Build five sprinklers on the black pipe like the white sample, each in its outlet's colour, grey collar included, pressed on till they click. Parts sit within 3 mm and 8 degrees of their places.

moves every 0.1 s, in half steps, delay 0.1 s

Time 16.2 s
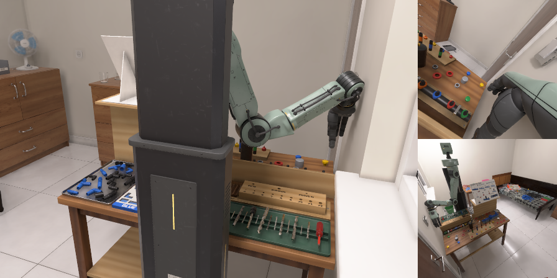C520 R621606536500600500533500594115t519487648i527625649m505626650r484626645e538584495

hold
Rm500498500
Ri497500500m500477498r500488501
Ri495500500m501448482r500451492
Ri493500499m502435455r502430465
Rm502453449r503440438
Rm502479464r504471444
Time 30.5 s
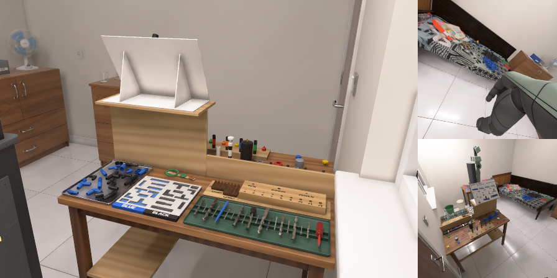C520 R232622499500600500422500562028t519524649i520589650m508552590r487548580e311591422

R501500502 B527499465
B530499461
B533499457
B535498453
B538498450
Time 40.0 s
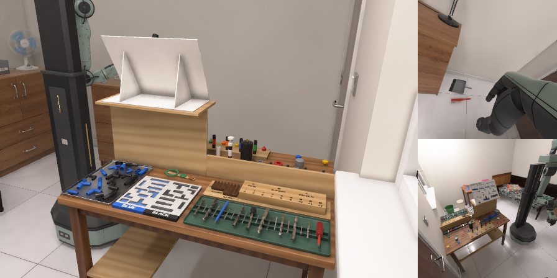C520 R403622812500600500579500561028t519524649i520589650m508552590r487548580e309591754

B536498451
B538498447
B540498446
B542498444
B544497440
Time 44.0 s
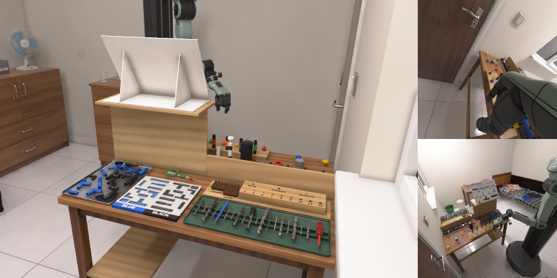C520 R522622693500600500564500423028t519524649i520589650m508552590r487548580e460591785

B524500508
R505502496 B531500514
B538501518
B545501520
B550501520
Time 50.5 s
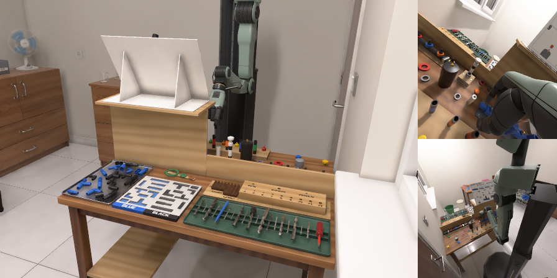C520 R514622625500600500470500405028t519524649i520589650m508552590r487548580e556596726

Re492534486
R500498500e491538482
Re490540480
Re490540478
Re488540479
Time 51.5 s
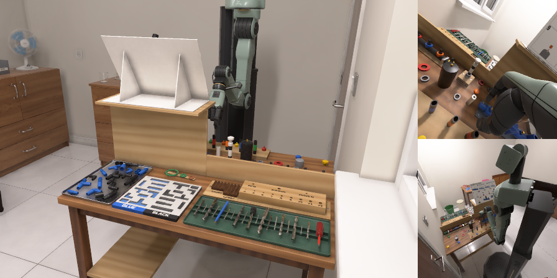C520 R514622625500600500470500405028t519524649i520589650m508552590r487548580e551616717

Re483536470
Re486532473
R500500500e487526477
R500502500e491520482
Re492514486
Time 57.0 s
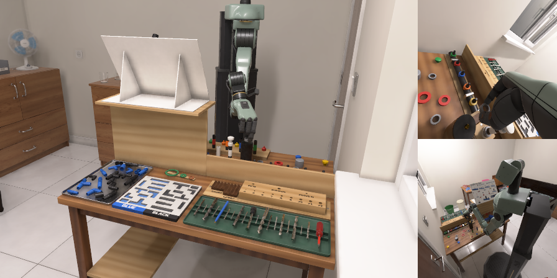C520 R548623580500600501525501403009t519538649i521578650m508554576r487552568e545618676

R575538443498506499500
R572542446498506501500
R564544455
R552542464496504501500
R533536478496504499500
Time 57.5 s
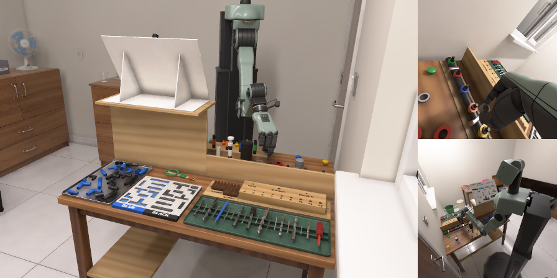C520 R569634565500600501520501402009t519538649i521578650m508555576r487552568e555615669

R516528491498502499500
R504516499
R500506500
R498502501
hold
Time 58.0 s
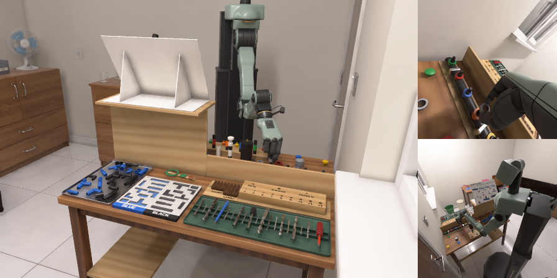C520 R571638563500600500519500402009t519538649i521578650m508555576r487552568e556616670

hold
hold
R500510500
R500518500498500499500
R499522502
R499524502
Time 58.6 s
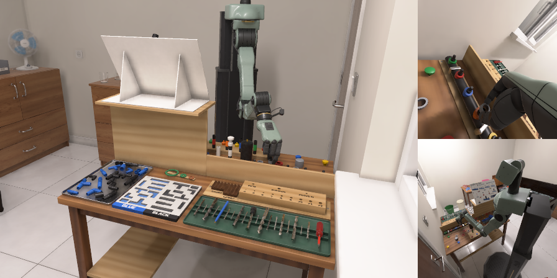C520 R571641563501600499519499402009t519538649i521578650m508555576r487552568e555616671

R500522500
R499518498
R500516500
R501514502
R501508502
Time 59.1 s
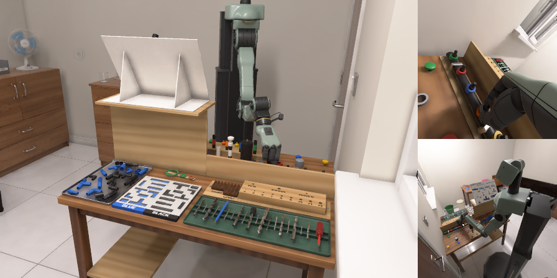C520 R571646563501600499519499402009t519538649i521578650m508555576r487552568e555617674

hold
Rt502511497
hold
Rt502508498i501491498
R500500500t500503499i500497499
Rt500499500i500501500
hold
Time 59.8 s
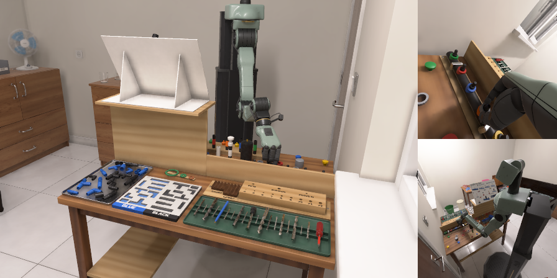C520 R571646563501600499519499402011t519537649i520579650m508555576r487552568e555617674

Rt500499500i500501500
Rt500499500
R500498500t500497500i500503500
R500486500500498500500t500492500i499506500m500499504r500498503
R500468500500494500500t500490500i499509500m500498508r500497507
R501446502500482500500t500491500m500498509r500497508
R499426504500470500500i500502500m500499508r500498507
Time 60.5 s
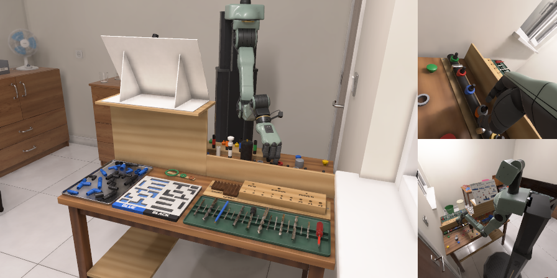C520 R571640564501600499526499403025t519526649i519589650m508552583r487549574e555616671

R496412516500464500500m500500506r500500505
R493412533501462502500m500500503r500500504
R489430557502464501500m500500502
R489452578502466499500
R486484589502466499500
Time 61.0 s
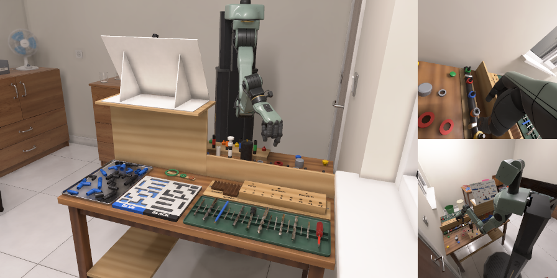C520 R569621574500600499554499416027t519524649i520588650m508552589r487548580e551613666

R484514590504470499500
R487546579504474499500
R491572563502476499500
R494588545502478501500
R496592528502482501500
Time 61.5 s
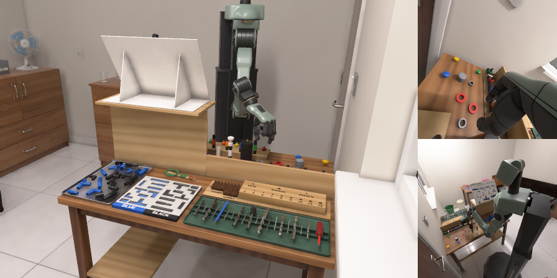C520 R566634595500600499575499434027t519524649i520588650m508552589r487548580e548622684

R498584515502486499500
R498572509502488499500
R499550504500490500500
R501532502500492500500
R500514500500494500500
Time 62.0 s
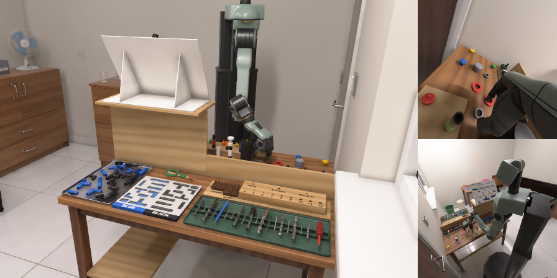C520 R566650598500600500582500442027t519524649i520588650m508552589r487548580e548624690

hold
hold
hold
R500514500t500504500i500495500
R500530500t500506500i500493500
R500532500i500493500
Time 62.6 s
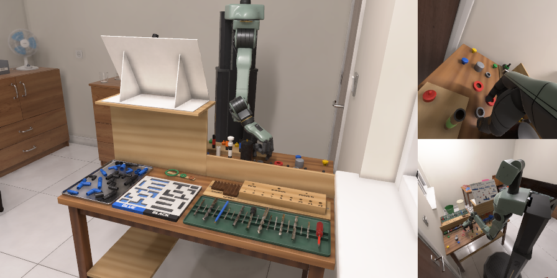C520 R565653598500600500583500444026t519525649i520587651m508552589r487548580e548624690

R500524500t500505500i501493500
R500512500t500505500i501493500
R500504500t500505500i501493500
Rt500505500i501493500
Rt500501499i500497499
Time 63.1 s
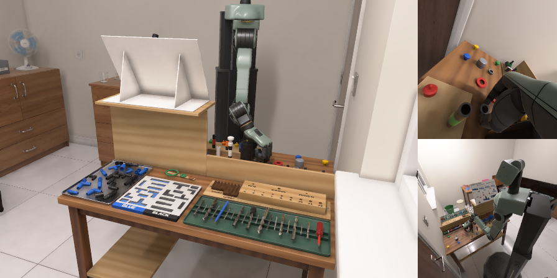C520 R566658597500600500583500444012t519533649i521577651m508552589r487548580e549624692

Rt501504499i501493498r500500499
Rt501509497i502489496m500500497r500500497
Rt501513497i502488496m500500496r500500496
hold
R500498500m500500496r500500497
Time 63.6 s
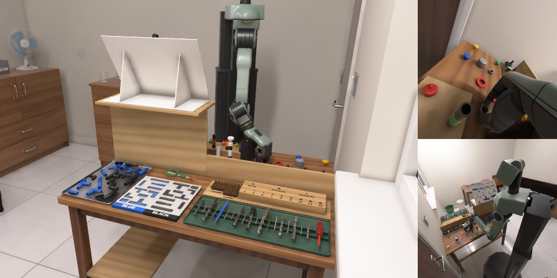C520 R565658598500600500583500444010t519534649i521574650m508552586r487548576e549624692

R500486500m500500496r500500497
R502466499m500500496r500500497
R507440494m500500496r500500497
R513420486m500500496r500501497
R526414474
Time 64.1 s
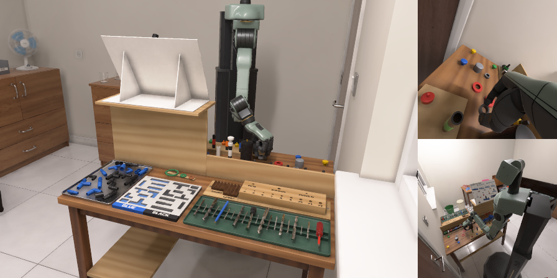C520 R567645596500600500583500444010t519534649i521574650m508552579r487549571e548623687

R541420461500502500500m500501497r500501497
R557436446500508500500
R569454436500514500500
R574474431500520500500i501489497m500501499r500502499
R575490428500524500500
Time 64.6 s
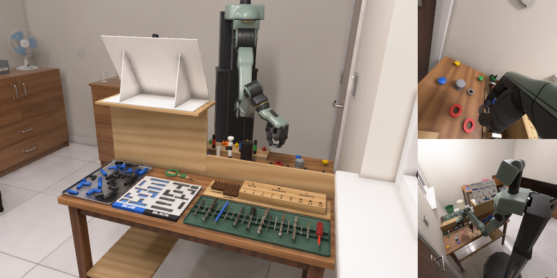C520 R583630581500600501577501436011t519534649i521574650m508554576r487550568e554616670

R575502428500526500500
R577510428498528499500
R577514428496530499500
R575514428496530501500
R575514428498530501500
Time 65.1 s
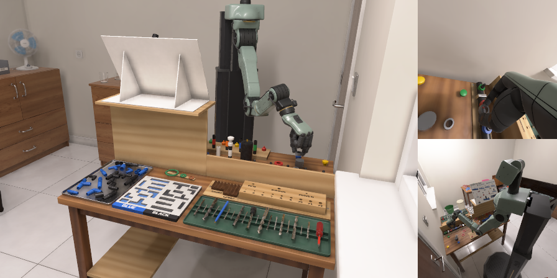C520 R604632561500600502557502418011t519534649i521574650m508554576r487552568e566608659

R576516430498530499500
R567516437496528499500
R555516447496528501500
R538518464498526501500
R520520482498522499500
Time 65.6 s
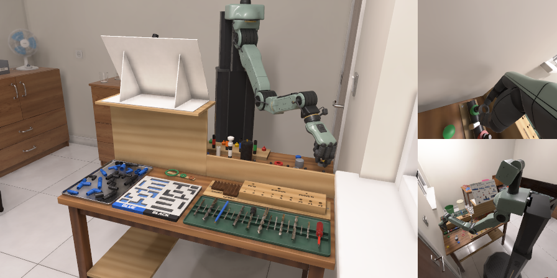C520 R621636545500600502533502406011t519534649i521574650m508554576r487552568e578597650

R504514493496514499500
hold
R498502501
R500500500500500500500
R500502500
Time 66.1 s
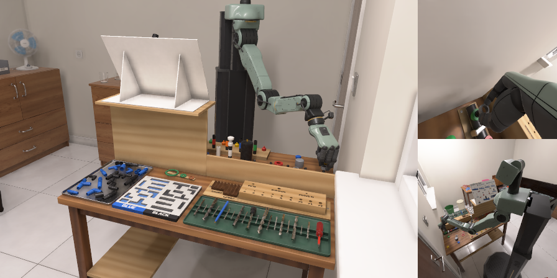C520 R622638545500600501527501404011t519534649i521574650m508554576r487552568e579597651

R500508500
R498518501
R498522501502500499500
R498524501
R500520500
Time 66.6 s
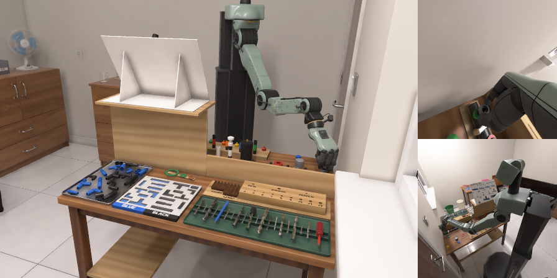C520 R622642545500600502527502404011t519534649i521574650m508554576r487552568e579597651

R501520502
R500516500
R500514500
hold
hold
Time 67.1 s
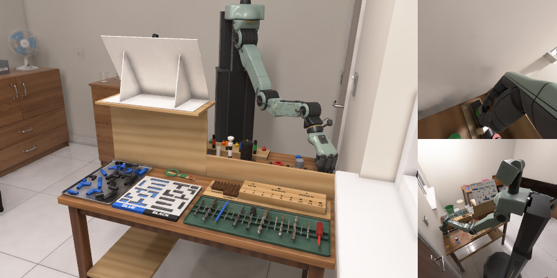C520 R622646545500600502527501404011t519534649i521574650m508554576r487552568e578598651

Rt501509498i501491498
R500500500t500503499i500497499
Rt500499500i500501500
hold
Rt500499500
R500496500t500499500i500501500
R500484500t500497500i499503500
R499470502t501494500i499509499m500499503r500499503
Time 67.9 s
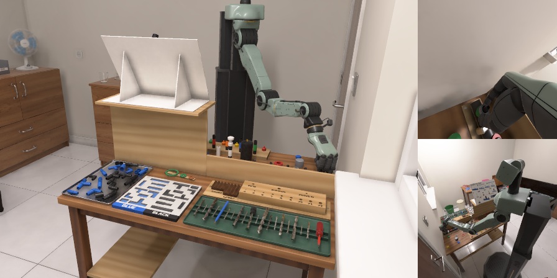C520 R622646545500600502527502404014t519532649i521577650m508554576r487552568e578598651

R496452507t501491500i499511499m500498505r500498507
R491444519t500493500m500499509r500497508
R479462542t500497500i500504500m500499509r500498507
R467490566m499500507r500499505
R460518578500500500500m499500504
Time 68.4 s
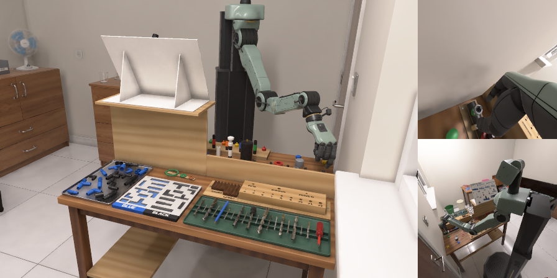C520 R618635551501600501527501404027t519524649i520588649m508552586r487548577e576604658

R459536581m500500502r500500502
R459546582501500502500m500500502
R461548580
R466546570
R471540558
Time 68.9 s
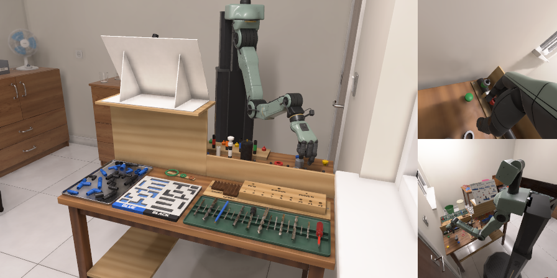C520 R608643571500600500527500404027t520524649i520588650m508552589r487548580e568617675

R481532537
R490526517500500500500
R497514505
R499506502
hold
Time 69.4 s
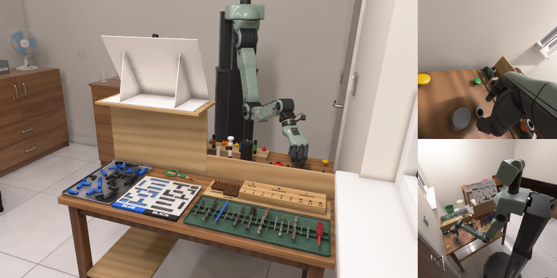C520 R604651580500600500527500404027t520524649i520588650m508552590r487548580e564622685

hold
R500514500t500504500i500498500
R500528500t500505500i500496500
R500532500t500505500
R500526500t500504500i500497500
R500514500t500504500i500497500
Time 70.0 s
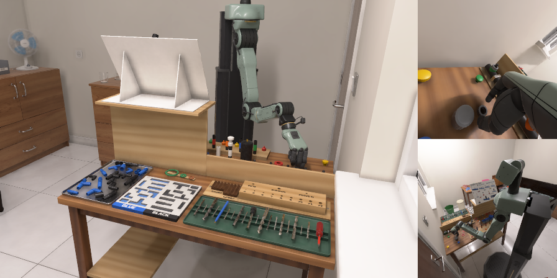C520 R604656580500600500527500404021t520528649i520585650m508552590r487548580e564622686

Rt500504500i500497500
Rt500504500i500496500
Rt500504500i500496500
Rt500504500i500496500
Rt499504500i500496500
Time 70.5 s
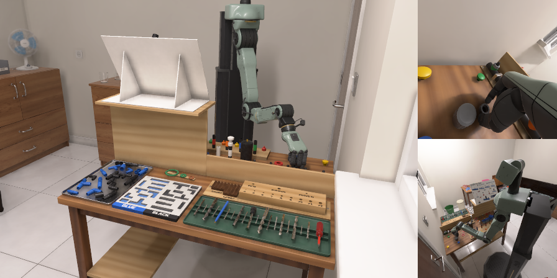C520 R604658580500600500527500404013t520534649i520581650m508552590r487548580e564622687

Rt499504500i500496500
Rt499500500i499500500
R500498500t501504499i501496499m500500499r500500499
R500486500t501508498i501492498m500500496r500500496
R501470496t502511497i502489497
